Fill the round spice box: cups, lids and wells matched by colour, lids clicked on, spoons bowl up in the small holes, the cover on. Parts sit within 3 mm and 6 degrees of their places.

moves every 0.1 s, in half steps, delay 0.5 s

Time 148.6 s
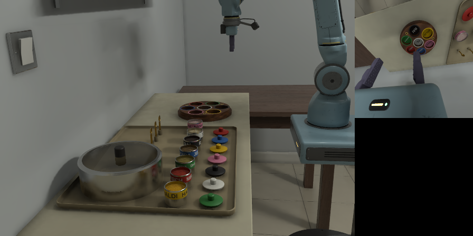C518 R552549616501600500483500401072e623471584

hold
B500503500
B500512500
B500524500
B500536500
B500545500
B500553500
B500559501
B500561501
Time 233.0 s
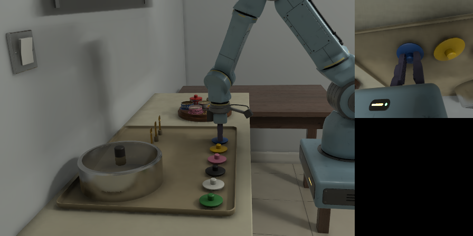C518 R531611533500600500495500400015e567488515

R493450521
R489436541
R481442570e521488515
R474456592
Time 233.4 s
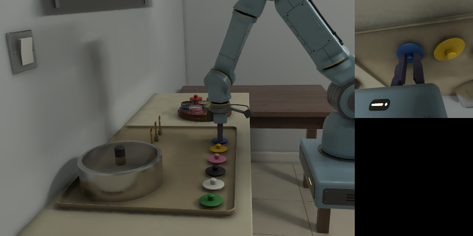C518 R531611533500600500495500400015e568488515

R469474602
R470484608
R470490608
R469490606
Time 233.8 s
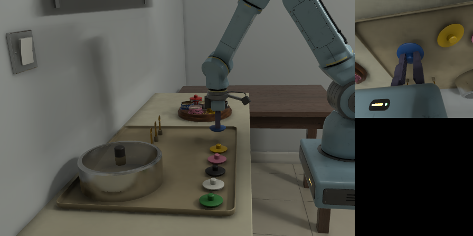C518 R529600539500600500495500400015e574484515

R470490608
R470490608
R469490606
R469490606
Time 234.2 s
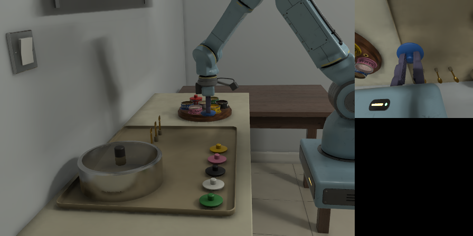C518 R523594561500600499495500400015e572487524

R469492606
R471492606
R473498596
R476504584
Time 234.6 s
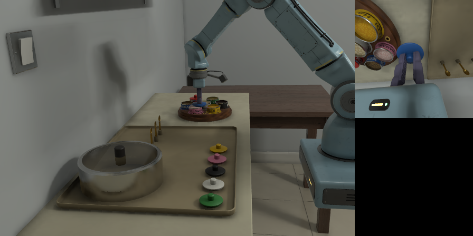C518 R516592585500600499495499400015e566494536

R482512561
R491516539
R495512518
R496508506
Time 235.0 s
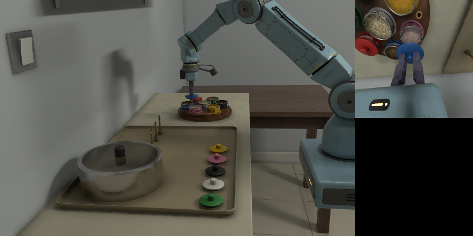C518 R510591608501600499495500400015e561505550

hold
hold
R500500500
hold
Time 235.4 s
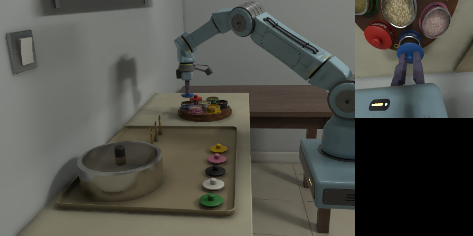C518 R506593619500600500495500400015e558515560

hold
R500512500
R498524500
R498530500
R500530500
R500530500
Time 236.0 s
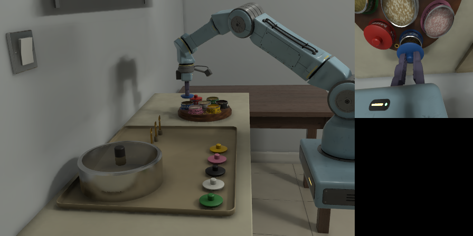C518 R506594620500600500495500400015e557516561

R500528500
R500524500
R500530500
R500532500
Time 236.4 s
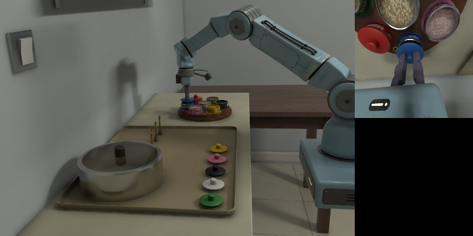C518 R506599620500600500495500400015e556518562

hold
R500532500
hold
hold
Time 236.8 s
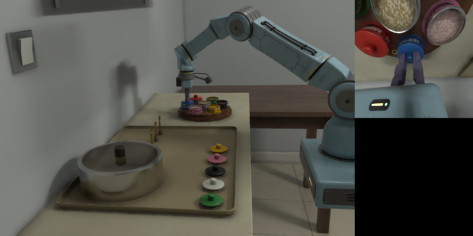C518 R506601620500600501495501400015e556519562

R500518500
R500506500
R500496500498500500500
R500488500
R500486500
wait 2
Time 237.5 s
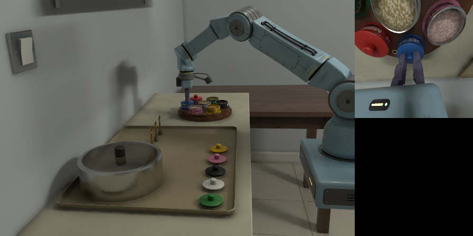C518 R506601620500600501495501400015e556519562

hold
R500508500e492506495
R500516500e492508497
R500514500
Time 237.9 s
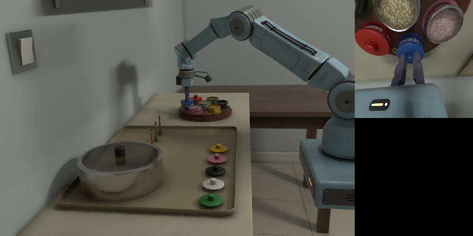C518 R506600620500600500495500400015e556519562

hold
hold
R500504502500500498514
hold
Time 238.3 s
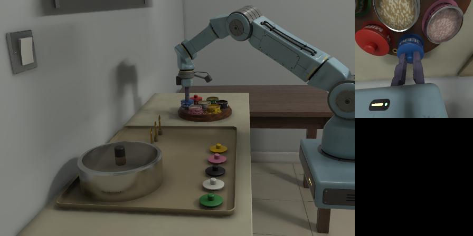C518 R506601620500600500495500400015e556519562

R500504502500500500500
hold
R502504502
hold
R502496500
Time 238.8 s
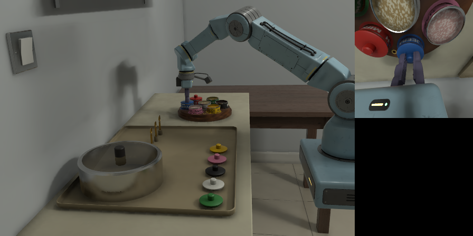C518 R506601619500600500495500400015e555520561

R502484500
R503472482
R509464453
R515474423
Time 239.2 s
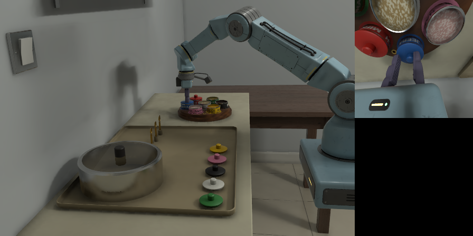C518 R506601619500600500495500400029e555519561

R519492402
R522508390
R522512388
R522512390
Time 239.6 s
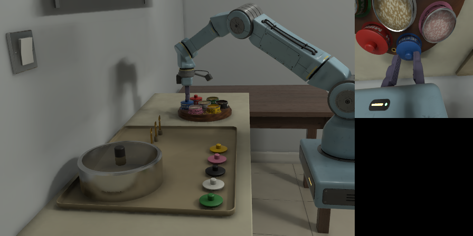C518 R506597617500600500495500400029e556517560

R522512390
R522512388
R522512390
R522512390e514474437
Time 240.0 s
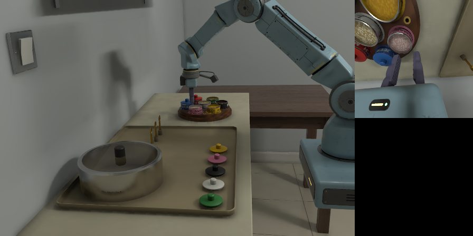C518 R511596596500600500495500400029e560504547

R524512390
R522514388
R522512392
R522512388
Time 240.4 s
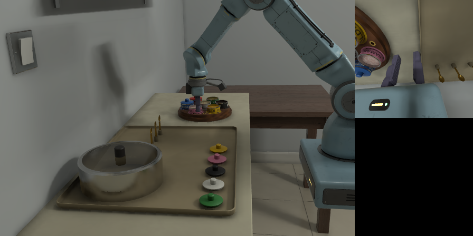C518 R516598572499600500495500400029e564495533

R524512388
R521512394498500498500
R519510404
R516510419
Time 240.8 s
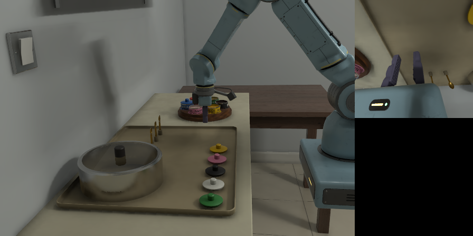C518 R521601548499600500495500400029e567489520

R512506441
R508504465
R503502484
R502500494
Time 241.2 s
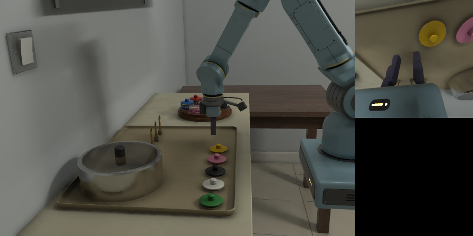C518 R526604524500600500495500400029e571486509

R500500498
hold
hold
R500512500
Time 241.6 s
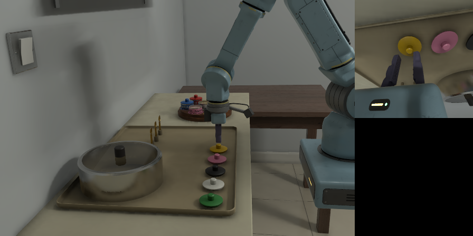C518 R528605513500600500495500400029e572485502

R500524502
R500530504
R500528504
R500516502
hold
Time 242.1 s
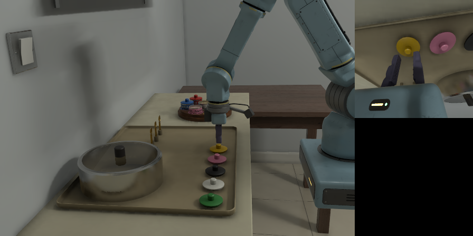C518 R528605513500600500495500400029e572485501

hold
hold
R500500500500500500471
hold
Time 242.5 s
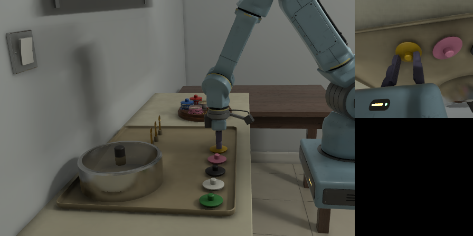C518 R528611513500600500495500400029e568488502

hold
hold
hold
hold
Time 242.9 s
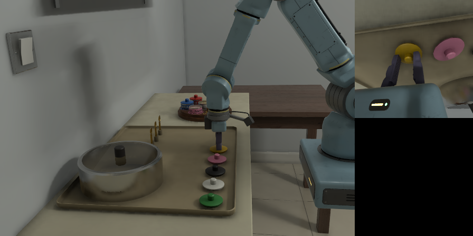C518 R528611513500600500495500400029e568489503

R500498500
R500488500
R500472504
R501450520
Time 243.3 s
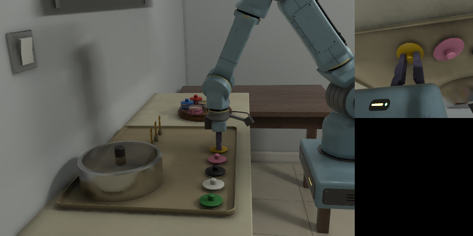C518 R528611513500600499495499400015e568489503

R503436542
R503442572e536476524
R503458594e521486535
R503476604
R506484612
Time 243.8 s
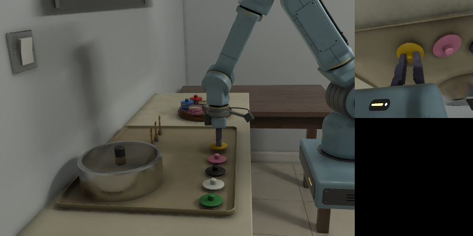C518 R528608514500600500495500400015e570487502

R506490612
R504490610502500500500
R504490610
R506490610
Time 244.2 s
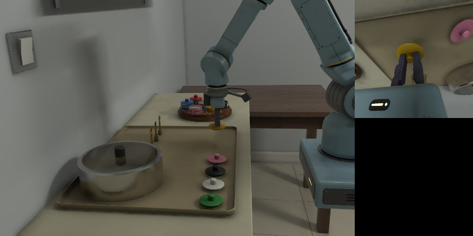C518 R529596530500600499495499400015e577482508

R506490610
R506490610
R504492610
R504494610500500502500
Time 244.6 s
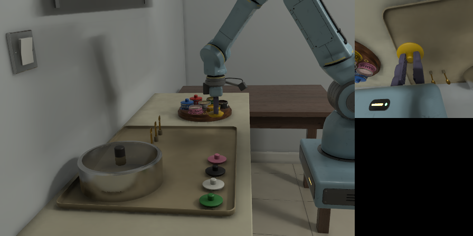C518 R530593555500600500495500400015e576483519

R505498600
R504504586
R502512562
R501516536
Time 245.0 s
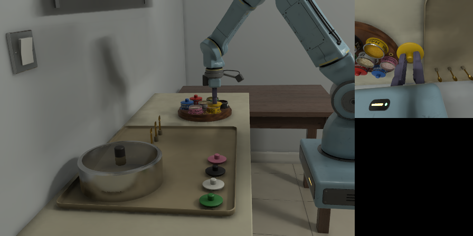C518 R531591579501600500495500400015e574487531

R501512516
R500508506
hold
hold
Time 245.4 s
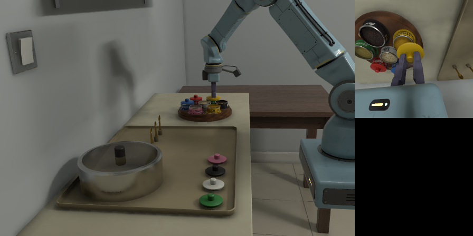C518 R532591599500600499495499400015e572492544

hold
R500500500
hold
hold
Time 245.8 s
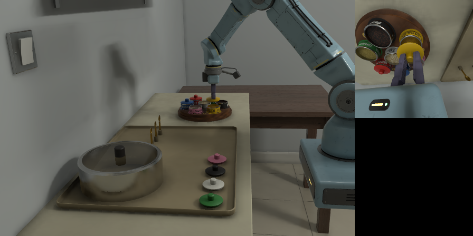C518 R532594603500600500495500400015e571495548

R500512500
R500524500
R500530500
R500530500
R500528500
R500526500
R500526500e486514501
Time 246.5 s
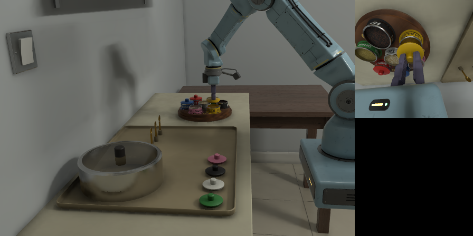C518 R532596603500600500495500400015e570495548

R500532500e484516503
R500532500e488514507
R500534500
hold
